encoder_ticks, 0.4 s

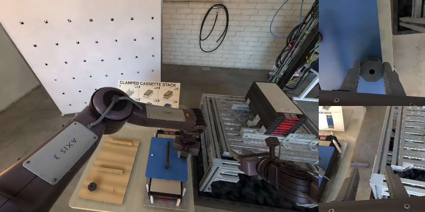R joints 95 103 -123 139 -15 -29 -95, 441 -287 216, 75 16 -65, 21 -98 0, 41. L joints 90 -12 -122 63 -61 14 -24, 483 -88 80, 0 0 -100, -22 -97 0, 34. Torso joints 737. Base. Camera 138 4 720, 74 6 -67, 8 -100 0
3124,3219,643,3624,1874,1716,964,41,3073,1908,659,2760,1358,2208,1771,34,737,0,0,2048

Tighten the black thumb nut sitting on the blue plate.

3118,3219,650,3625,1873,1717,965,41,3069,1910,667,2757,1350,2204,1622,0,737,0,0,2048
